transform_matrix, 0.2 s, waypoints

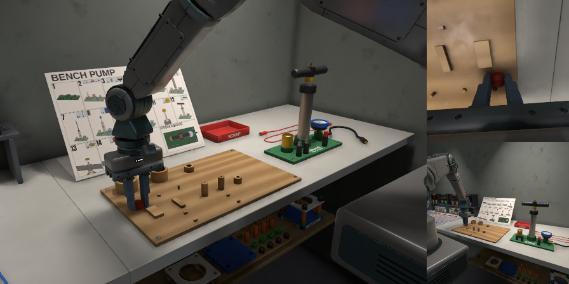R 551 357 16, 0 0 -100, -4 100 0, 21. Base. Camera -61 591 386, 77 -54 -34, -58 -81 0
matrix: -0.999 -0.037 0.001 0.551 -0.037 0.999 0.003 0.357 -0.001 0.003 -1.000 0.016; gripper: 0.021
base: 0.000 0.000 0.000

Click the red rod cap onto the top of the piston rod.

matrix: -0.999 -0.037 0.000 0.551 -0.037 0.999 0.003 0.355 -0.001 0.003 -1.000 0.022; gripper: 0.010
